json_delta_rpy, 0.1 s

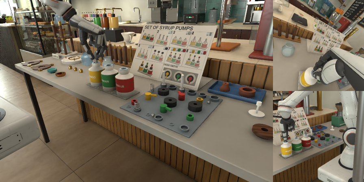R 590 99 146, 1 2 -100, 78 -62 0, 0, tips 21 54 176, 34 75 178, 9 76 177, -14 61 80, -31 59 72. Base. Camera 19 -576 338, 73 55 -41, 59 -81 -4

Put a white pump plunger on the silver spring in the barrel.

{"arm": {"position": {"x": 0.4, "y": 0.0, "z": -2.2}}}
